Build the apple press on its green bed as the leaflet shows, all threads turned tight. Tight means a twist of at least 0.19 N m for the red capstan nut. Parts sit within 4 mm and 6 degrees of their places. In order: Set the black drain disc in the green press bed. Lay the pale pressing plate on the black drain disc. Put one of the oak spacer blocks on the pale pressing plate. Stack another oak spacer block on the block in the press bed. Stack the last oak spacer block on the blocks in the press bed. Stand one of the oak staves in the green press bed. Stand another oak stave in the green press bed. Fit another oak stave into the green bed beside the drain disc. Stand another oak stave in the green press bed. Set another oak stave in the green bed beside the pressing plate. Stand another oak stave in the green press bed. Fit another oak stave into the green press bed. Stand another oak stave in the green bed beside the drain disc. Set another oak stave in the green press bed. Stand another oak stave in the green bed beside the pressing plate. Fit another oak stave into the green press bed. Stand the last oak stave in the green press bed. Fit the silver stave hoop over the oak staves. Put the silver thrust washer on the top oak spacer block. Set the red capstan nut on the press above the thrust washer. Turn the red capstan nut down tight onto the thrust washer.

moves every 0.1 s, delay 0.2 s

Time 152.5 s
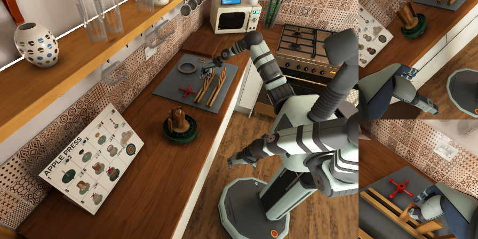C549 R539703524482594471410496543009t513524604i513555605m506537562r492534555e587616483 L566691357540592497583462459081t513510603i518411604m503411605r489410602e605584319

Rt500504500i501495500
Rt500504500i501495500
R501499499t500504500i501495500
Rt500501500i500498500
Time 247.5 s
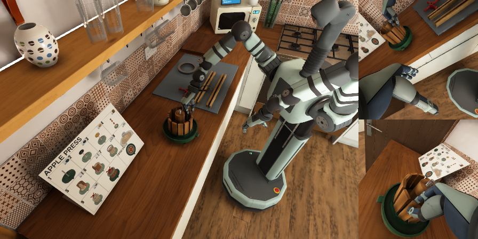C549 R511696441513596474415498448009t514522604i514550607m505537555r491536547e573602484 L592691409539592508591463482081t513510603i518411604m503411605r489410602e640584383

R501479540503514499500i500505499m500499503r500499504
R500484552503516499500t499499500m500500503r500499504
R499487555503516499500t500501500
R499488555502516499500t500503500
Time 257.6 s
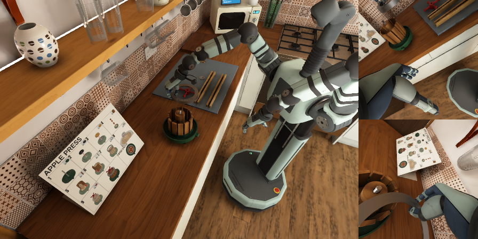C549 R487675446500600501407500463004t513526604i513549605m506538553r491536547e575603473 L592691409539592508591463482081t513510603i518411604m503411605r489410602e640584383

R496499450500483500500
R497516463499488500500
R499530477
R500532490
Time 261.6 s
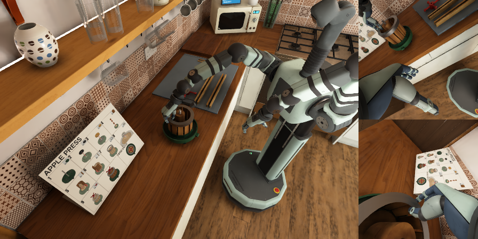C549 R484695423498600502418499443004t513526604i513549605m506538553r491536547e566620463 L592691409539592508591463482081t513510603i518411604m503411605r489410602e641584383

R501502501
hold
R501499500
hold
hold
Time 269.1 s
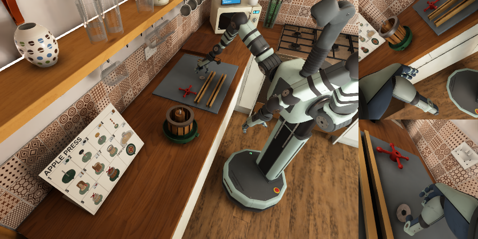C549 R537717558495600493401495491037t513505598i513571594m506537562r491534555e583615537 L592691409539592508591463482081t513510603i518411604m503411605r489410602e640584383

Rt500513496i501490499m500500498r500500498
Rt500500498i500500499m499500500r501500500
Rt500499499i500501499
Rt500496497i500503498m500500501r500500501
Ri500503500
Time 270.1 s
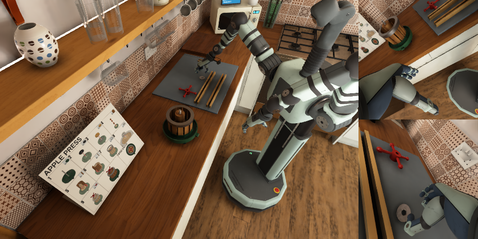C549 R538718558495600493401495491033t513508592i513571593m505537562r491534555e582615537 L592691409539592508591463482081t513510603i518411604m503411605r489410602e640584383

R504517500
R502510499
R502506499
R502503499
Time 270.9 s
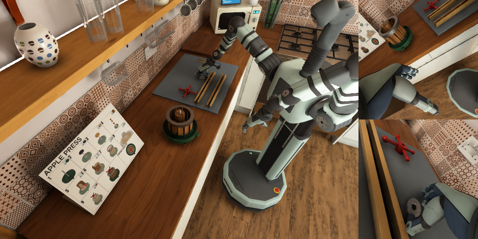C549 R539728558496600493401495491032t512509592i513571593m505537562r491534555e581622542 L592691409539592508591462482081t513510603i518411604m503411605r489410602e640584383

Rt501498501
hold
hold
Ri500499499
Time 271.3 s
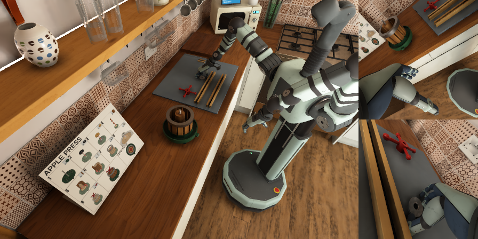C549 R539729558496600493401495491032t512509591i513571593m505537562r491534555e581623542 L592691409539592508591463482081t513510603i518411604m503411605r489410602e640584383

Rt501503500i500496499
Rt501504499i500495499
Rt501504499
Ri501496500
Rt501505500i501495500
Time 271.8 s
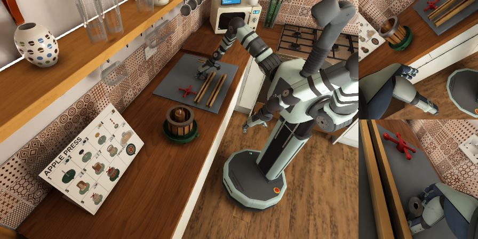C549 R539729559496600493401495491028t513511591i513567592m505537562r491534555e581623542 L592691409539592508591463482081t513510603i518411604m503411605r489410602e640584383

Ri501495500
Ri500499500
Rt500503500i500496499
R501501499m500500499r500500498
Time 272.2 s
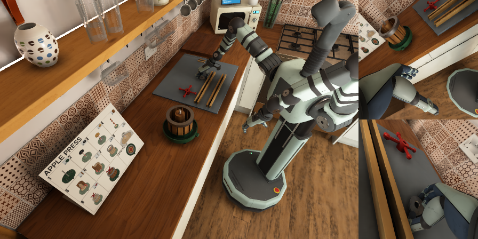C549 R539729559496600493400495491024t513513590i514563592m505537562r491534555e581624542 L592691409539592508591463482081t513510603i518411604m503411605r489410602e640584383

Rt500503500i501495499m500500498
Ri501495499m500500497r500500498
Rt501503500
Rr500501499
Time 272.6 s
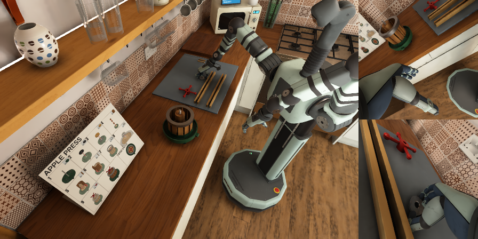C549 R539729558496600493401495491023t513514590i514563592m505537561r491534554e581624542 L592691409539592508591463482081t513510603i518411604m503411605r489410602e640584383

hold
hold
hold
hold
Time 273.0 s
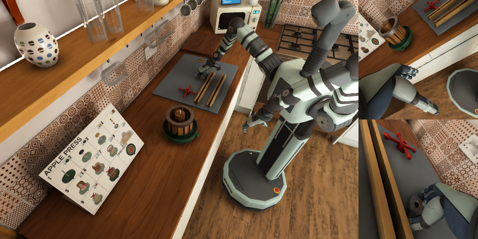C549 R539729558496600493401495491023t513514590i514563592m505537559r491535553e581624542 L592691409539592508591463482081t513510603i518411604m503411605r489410602e640584383

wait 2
R501499499
R501498499
R501496499
R501493500
R501491500t499504499
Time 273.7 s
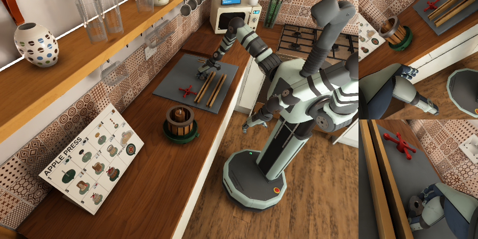C549 R539729558496600492401495491023t514514591i514562592m505537559r491535553e581623542 L592691409539592508591462482081t513510603i518411604m503411605r489410602e640584383

R501490499t499506498i500494498m500500499r500500499
R501490499
R501491499t500507498i501492497
R501494499
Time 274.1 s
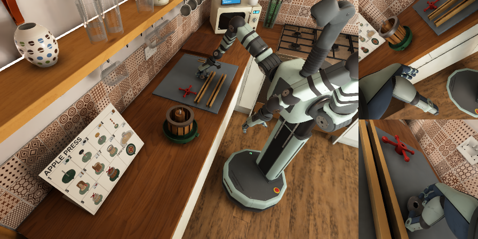C549 R539725558495600493401495491022t513515591i513563592m505537558r491535552e582621541 L592691409539592508591463482081t513510603i518411604m503411605r489410602e640584383

Rt500508498i501490497m500500498r500500499
hold
Rt500509497i502489496r500500498
hold
Rt500511497i502488496m500500499r500501498
hold
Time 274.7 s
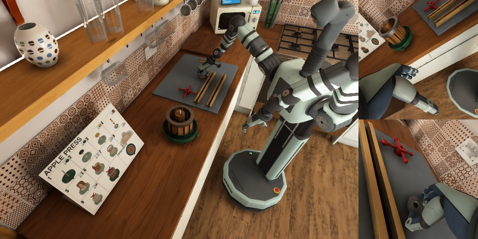C549 R539724558495600493401495491022t513515591i514562592m506537556r491535550e582620540 L592691409539592508591463482081t513510603i518411604m503411605r489410602e640584383

R501499499t500512497i502487495m500501498
Rt500513496i502486494r500500499
hold
Rt501514496i503485494m500500499
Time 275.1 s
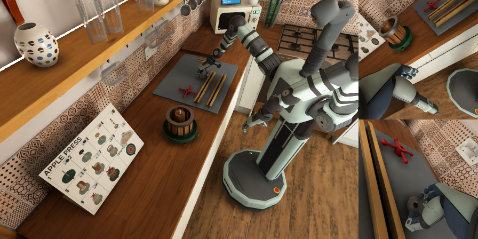C549 R539724558495600492401495491023t513515591i514562592m506538554r491536549e582620540 L592691409539592508591462482081t513510603i518411604m503411605r489410602e640584383

hold
R499494493
R496487482500498500500t501515495m500500499r500501499
R491481468500496500500
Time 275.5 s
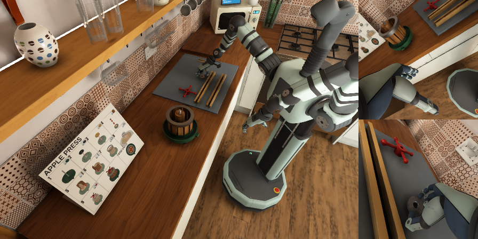C549 R538724557495600492401495491023t513515591i515562592m506538554r491535548e581619539 L592691409539592508591462482081t513510603i518411604m503411605r489410602e640584383

R487480456500494500500
R485480449500494500500
R484480447500494500500
R484480447500494500500
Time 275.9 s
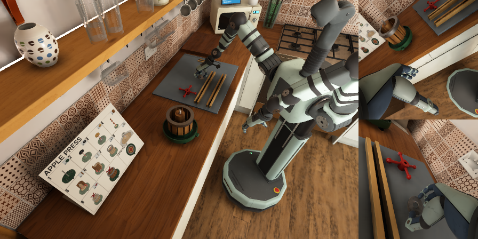C549 R533716541496600492401495484023t513515591i515562592m506538553r491536547e579611529 L592691409539592508591463482081t513510603i518411604m503411605r489410602e640584383

R484481448500494501500
R485481448500494501500
R485481448500494500500
R485480447500494500500
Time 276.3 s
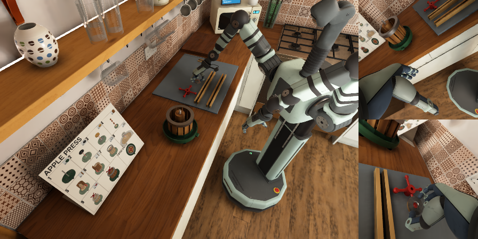C549 R526708520496600492403494475022t513515591i515562592m506538553r491536547e577603514 L592691409539592508591462482081t513510603i518411604m503411605r489410602e640584383

R484480447500494500500
R484481447500494500500
R484481448500493500500
R484481448500493501500
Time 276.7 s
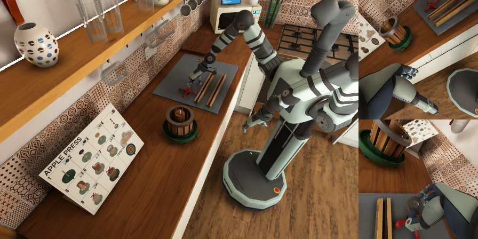C549 R519701498498600492406495467022t513515591i515562592m506538553r491536547e578598498 L592691409539592508591462482081t513510603i518411604m503411605r489410602e640584383

R485480448500494501500
R485480447499494500500
R484480447500494500500
R484481448500494500500
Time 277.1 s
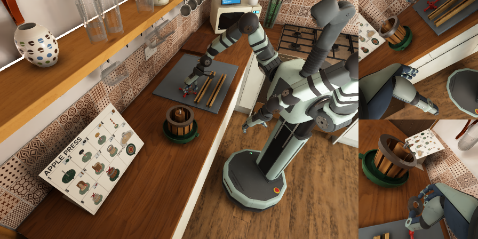C549 R511693476498600492409495458022t513515591i515562592m506538553r491536547e580596485 L592691409539592508591463482081t513510603i518411604m503411605r489410602e640584383

R484481448500494501500
R485481448500494501500
R485481448500494500500
R485482450500494500500
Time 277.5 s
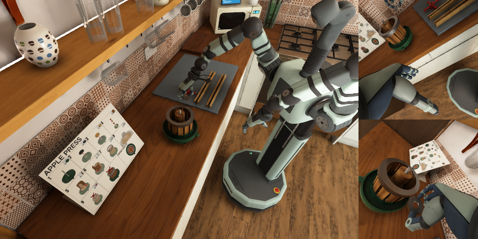C549 R504686454499600492413495450022t513515591i515562592m506538553r491536547e581598475 L592691409539592508591463482081t513510603i518411604m503411605r489410602e641584383

R486484452500494500500t502515495i501485494
R489492463500495501500
R494504478
R498509491
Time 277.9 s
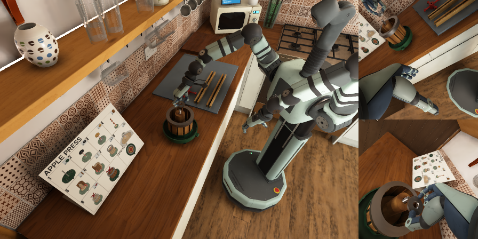C549 R498680435500600492418495443023t514515591i514562592m506538553r491536547e578602469 L592691409539592508591463482081t513510603i518411604m503411605r489410602e641584383

R501505498499500500500
R501500500
hold
hold
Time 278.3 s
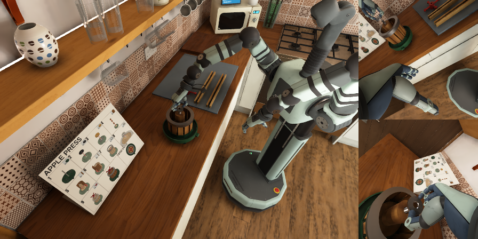C549 R497682432500600491418495443022t515515591i514562592m506538553r491536547e577604467 L592691409539592508591463482081t513510603i518411604m503411605r489410602e641584383

hold
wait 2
R502499502
hold
hold
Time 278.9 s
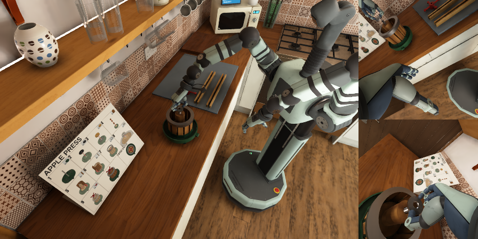C549 R497683432500600491418495443022t515515591i514562592m506538553r491536547e577604468 L592691409539592508591463482081t513510603i518411604m503411605r489410602e641584383

R501499500
hold
R501500500500500499500
R502501501497500497500
R502502502493500495500
R502504502494500496500
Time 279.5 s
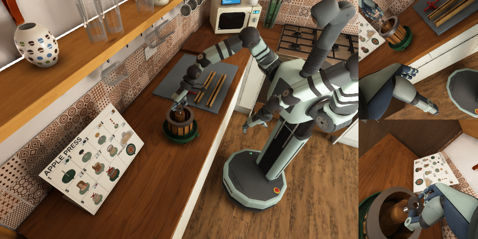C549 R497683433500600491418495443022t515515591i514562592m506538553r491536547e576604469 L592691409539592508591463482081t513510603i518411604m503411605r489410602e641584383

R502505502
R502505500
R502504499t499515495
R501504499500500500500
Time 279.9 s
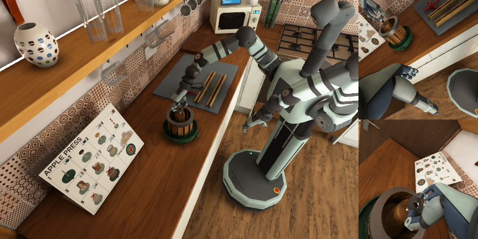C549 R497685433505599484418495443022t515515591i514562592m506538553r491536547e574605471 L592691409539592508591462482081t513510603i518411604m503411605r489410602e641584383

R501499500
hold
hold
hold
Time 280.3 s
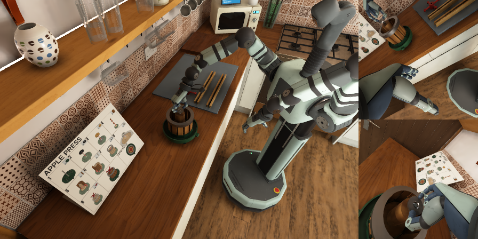C549 R498686433505599484418495443022t514515591i514562592m506538553r491536547e573605471 L592691409539592508591463482081t513510603i518411604m503411605r489410602e641584383

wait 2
R501498500
R501495500
R500491500
R501490500500500499500
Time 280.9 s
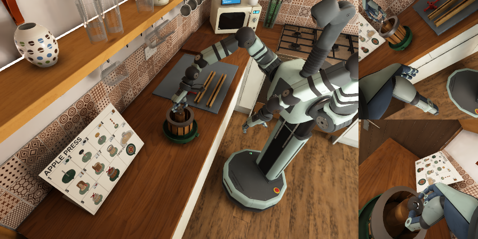C549 R498685433505599484418495443022t513515591i514562592m506538553r491536547e574605471 L592691409539592508591463482081t513510603i518411604m503411605r489410602e641584383

R502491500
hold
hold
R501499500
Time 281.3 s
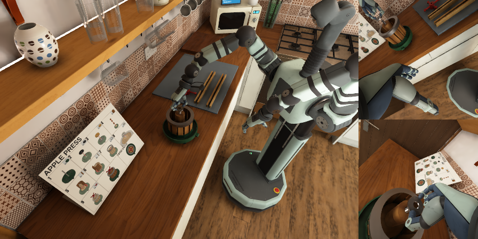C549 R497682433506599484418496443022t513515591i514562592m506538553r491536547e574604472 L592691409539592508591463482081t513510603i518411604m503411605r489410602e641584383

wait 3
R502500500
R502502499500500501500
R501505499
R501506500
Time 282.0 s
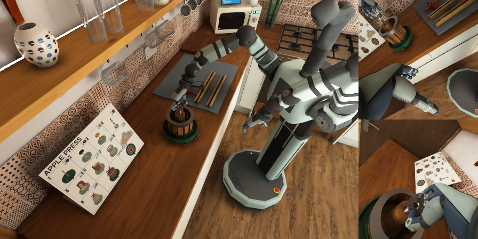C549 R497682433505599484418495443022t513515591i514562592m506538553r491536547e574604472 L592691409539592508591463482081t513510603i518411604m503411605r489410602e641584383

R501505500
R502504500
R502505500
R502505500
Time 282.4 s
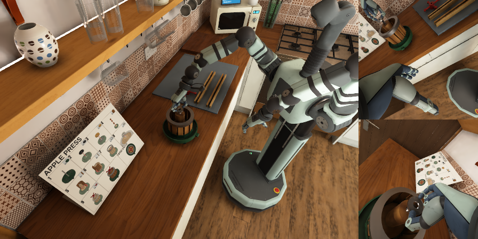C549 R497685432505599484418495443022t513515591i514562592m506538553r491536547e574605471 L592691409539592508591463482081t513510603i518411604m503411605r489410602e641584383

R502499500
hold
R500498500
hold
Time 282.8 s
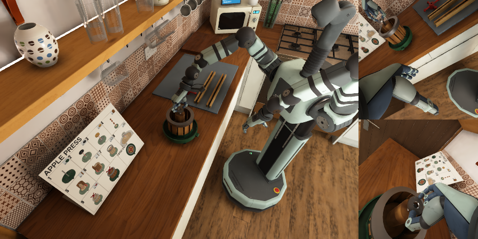C549 R497685432505599484418495443022t513515591i514563592m506538553r491536547e574605471 L592691409539592508591463482081t513510603i518411604m503411605r489410602e640584383

hold
hold
R502494500501500501500
R502489500
R502491500
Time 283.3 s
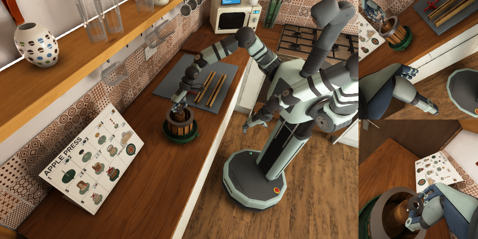C549 R497685432505599484418495443022t513515591i514562592m506538553r491536547e574605471 L592691409539592508591463482081t513510603i518411604m503411605r489410602e641584383

R502496500
hold
hold
hold
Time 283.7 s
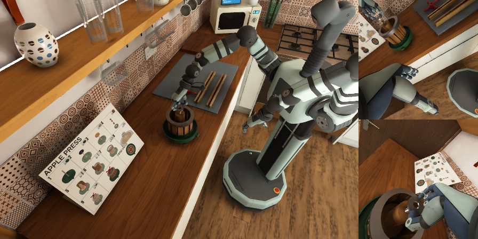C549 R498682432504599485418495443022t513515591i514563592m506538553r491536547e575604471 L592691409539592508591463482081t513510603i518411604m503411605r489410602e641584383

hold
R502499501
R502501501500500498500
R503502502499500497500
R502504501
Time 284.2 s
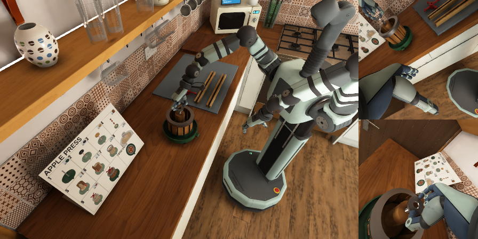C549 R498682433505599485418496443022t513515591i514563592m506538553r491536547e575604471 L592691409539592508591463482081t513510603i518411604m503411605r489410602e641584383

R502504501
R502504500
R502504500
R501505500
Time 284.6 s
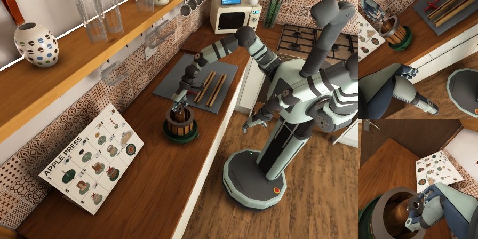C549 R498684433507598484418497443022t513515591i514563592m506538553r491536547e574605472 L592691409539592508591463482081t513510603i518411604m503411605r489410602e641584383

R501504500
R501504500
R501504500
R502504500
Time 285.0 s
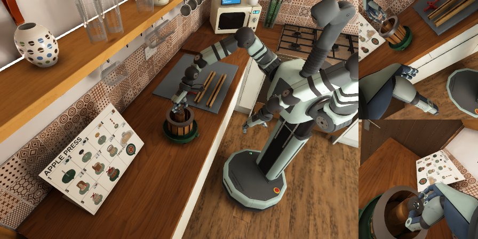C549 R498687433507599484418497443022t513515591i514563592m506538553r491536547e573606472 L592691409539592508591463482081t513510603i518411604m503411605r489410602e641584383

R502504500
R502505500
R501504500
hold
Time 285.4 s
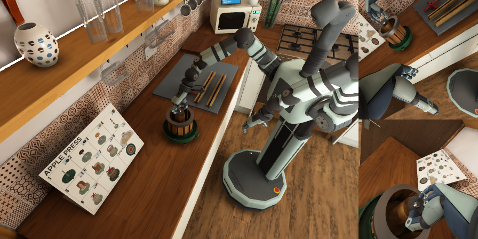C549 R498689433507599484418497443022t513515591i514563592m506538553r491536547e572607471 L592691409539592508591463482081t513510603i518411604m503411605r489410602e641584383

hold
hold
Rt500513496i502487495
Rt500511499i501490500
Rt502504508i499503510m500500503r500499501
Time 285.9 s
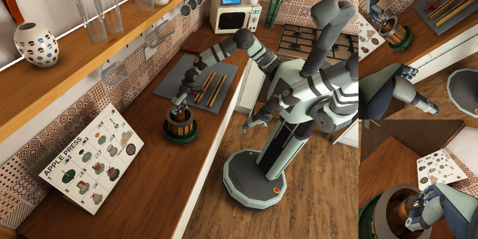C549 R498689433507599484418497443022t513515591i514563592m506538553r491536547e572607471 L592691409539592508591463482081t513510603i518411604m503411605r489410602e641584383

R501500500t500490513i498519512m500499506r500499504
Rt499477511i499525507m500499507r500499505
Rt499475505m500499507r500500506
R502503501500500499500t499480500i501509499r500499504
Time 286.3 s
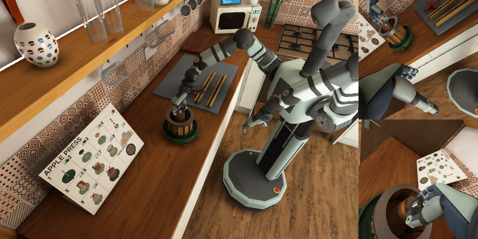C549 R498688433507599484418497443036t514509603i512579605m506537558r492535550e572607471 L592691409539592508591463482081t513510603i518411604m503411605r489410602e641584383

Ri501504500r500499503
Rr500499502
hold
hold
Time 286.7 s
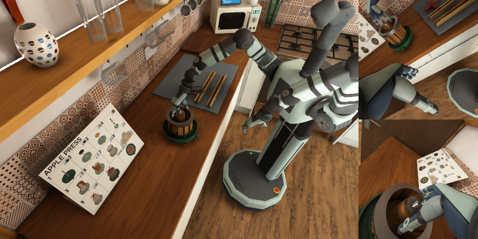C549 R498690433508598484418497443060t513490603i513589604m506536562r492534555e572607472 L592691409539592508591462482081t513510603i518411604m503411605r489410602e641584383

R501484500t500503501i500492502
R500473502501501501500t500506501i500488501
R497479518502502501500t500510501i500486501
R495496537503503501500t500511500i500488500
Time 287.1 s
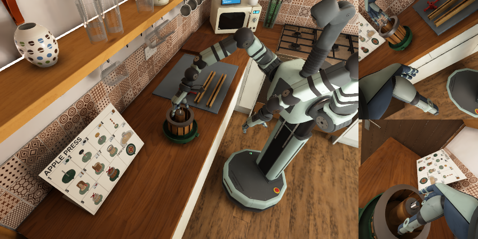C549 R498684433507599485417497444054t513492604i513582605m506536562r492534555e574605472 L592691409539592508591462482081t513510603i518411604m503411605r489410602e641584383

R491510550502504501500t500511500i500495500
R489516554502504501500i500499500
R490519554503504501500t500507501i500492500m500500499r500500499
R493519553503503501500t500501500i500498500m500501500r500499500
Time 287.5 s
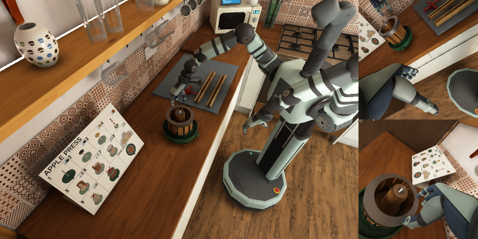C549 R494686451505599488415498448037t513505604i513572605m506536562r492534555e572605480 L592691409539592508591463482081t513510603i518411604m503411605r489410602e641584383

R498519553503503501500t500503500i500498500
R502519554503504501500t500508499i500493499m500500499r500500499
R507519553503504501500t500499500i500501500m499500500r500501500
R511519552503504501500t500499500i500501500
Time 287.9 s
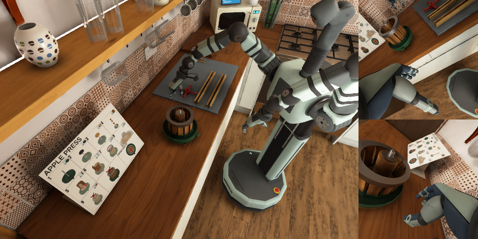C549 R492694474503600492412499452030t513509605i513568605m506537562r492533555e568607489 L592691409539592508591463482081t513510603i518411604m503411605r489410602e641584383

R516519551503504501500t500498500i500505500m500500501r500500501
R520518551503504501500i500502500
R523518549503503501500
R524517547503503501500
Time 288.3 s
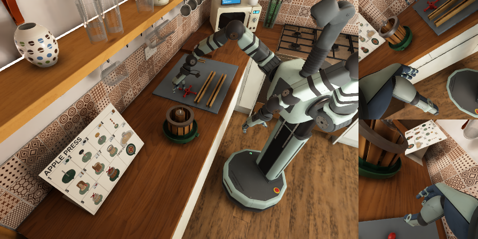C549 R498703496502600496410500457031t513509605i513569605m505537562r492534555e568608498 L592691409539592508591463482081t513510603i518411604m503411605r489410602e641584383

R524517545503503501500
R521516539503503501500
R514516526502502501500
R508516513
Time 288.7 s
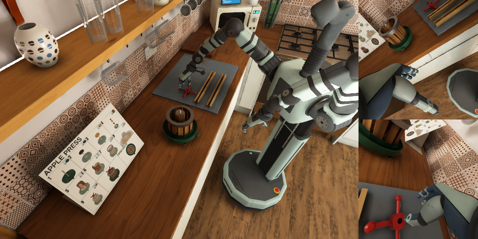C549 R507710515500600500408500461031t513509604i513570605m505537563r492534556e568610507 L592691409539592508591463482081t513510603i518411604m503411605r489410602e641584383

R504510504
R502503500
R501499499
hold
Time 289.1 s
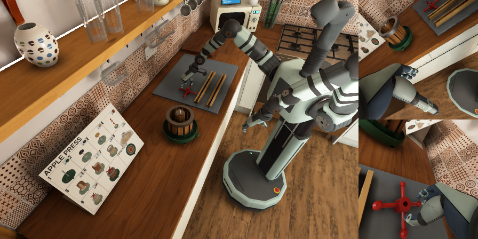C549 R509715518500600500407500462031t513509604i513570605m505537563r492534556e567613510 L592691409539592508591462482081t513510603i518411604m503411605r489410602e640584383

hold
hold
hold
hold
Re498501495
